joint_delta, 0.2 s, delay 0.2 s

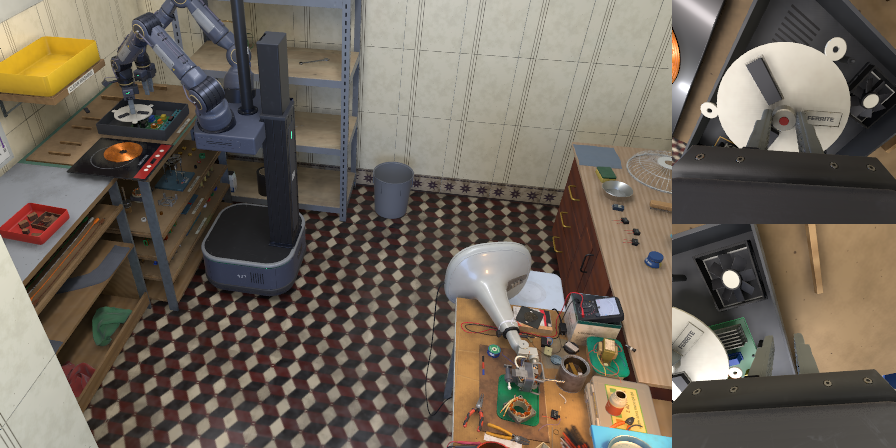R joints -17 46 -13 91 -18 48 29, 514 -154 117, 0 -4 -100, -15 -99 4, 25. L joints -31 57 -16 82 -6 49 56, 517 19 104, 0 0 -100, 50 -86 0, 29. Torso joints 558. Base. Camera -831 2178 1316, 14 -77 -62, -98 -19 1

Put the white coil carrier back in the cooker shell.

R555478534502493506378500 L482562507431511517531471 B500500500
